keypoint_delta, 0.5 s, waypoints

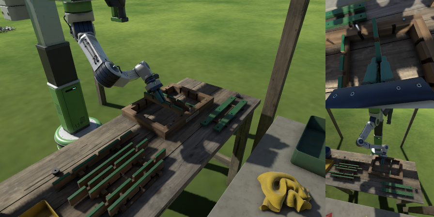R -18 647 1130, 50 74 -45, -67 0 -75, 12. Base. Camera 748, -1 53 85, 100 2 0

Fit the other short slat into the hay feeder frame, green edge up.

R500509501492499491507499508 B500500499
